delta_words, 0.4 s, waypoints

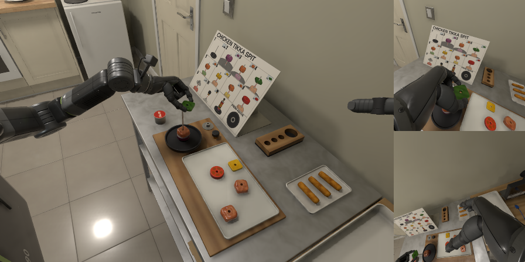R 239 171 207, -26 57 78, 95 29 10, 96, tips 15 -12 123, 21 106 124, 4 106 125, -13 107 122, -28 104 102. L -25 460 600, 66 71 -26, -37 0 -93, 23, tips 16 -20 124, 15 -73 126, 6 -44 69, -10 -41 61, -22 -40 55. Camera 675, 1 70 72, 100 -2 0

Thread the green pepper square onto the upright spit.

R right 1 tipaway 0 L left 20 down 11 away 28 tipaway 0 close 15t500495499i500505499m500500500r500501500l500500500
